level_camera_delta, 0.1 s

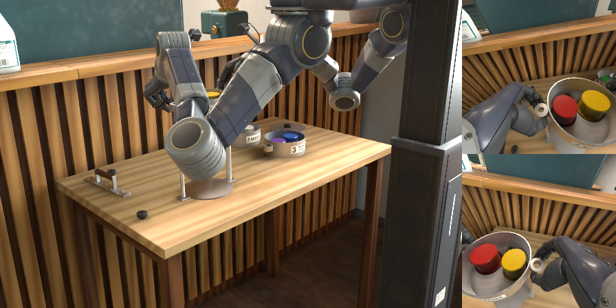R -23 313 1361, -40 88 -26, -55 0 84, 23, tips 15 28 124, 23 66 125, 6 65 125, -10 43 56, -22 41 51. L -156 315 1239, 28 88 38, 80 0 -60, 23, tips 15 -29 124, 24 -67 125, 6 -66 125, -10 -43 56, -22 -42 51. Base. Camera 579, -1 34 94, 100 2 0

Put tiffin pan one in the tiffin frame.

R505523495500500500485t502523492i498488496m500491496r500500500l501499501 L505523494500500500485t502480494i498511497m500509497r500500500l501501500 B500500500
